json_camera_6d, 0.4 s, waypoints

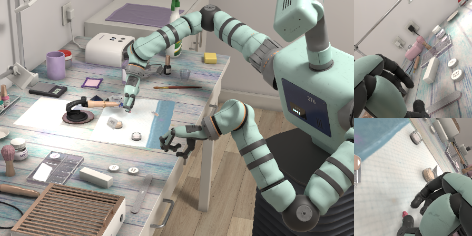R -159 -26 1892, -17 87 45, -21 42 -88, 6, tips 14 26 90, 15 53 92, 5 36 62. L -16 97 1494, -46 81 37, 88 37 29, 12, tips 14 -22 90, 15 -57 91, 5 -36 63. Camera 855, 4 -89 -46
{"right": {"position": [-0.159, -0.026, 1.892], "rotation": [0.961, 0.251, -0.114, -0.214, 0.417, -0.883], "gripper": 0.006, "thumb": [0.014, 0.026, 0.090], "index": [0.015, 0.053, 0.092], "middle": [0.005, 0.036, 0.062]}, "left": {"position": [-0.016, 0.097, 1.494], "rotation": [-0.097, -0.457, 0.884, 0.885, 0.368, 0.287], "gripper": 0.012, "thumb": [0.014, -0.022, 0.090], "index": [0.015, -0.057, 0.091], "middle": [0.005, -0.036, 0.063]}}

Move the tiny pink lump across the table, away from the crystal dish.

{"right": {"position": [-0.161, -0.018, 1.897], "rotation": [0.961, 0.251, -0.115, -0.215, 0.417, -0.883], "gripper": 0.005, "thumb": [0.014, 0.026, 0.091], "index": [0.015, 0.052, 0.092], "middle": [0.005, 0.037, 0.063]}, "left": {"position": [-0.016, 0.097, 1.494], "rotation": [-0.097, -0.457, 0.884, 0.884, 0.368, 0.287], "gripper": 0.012, "thumb": [0.014, -0.023, 0.090], "index": [0.015, -0.057, 0.091], "middle": [0.005, -0.036, 0.063]}}
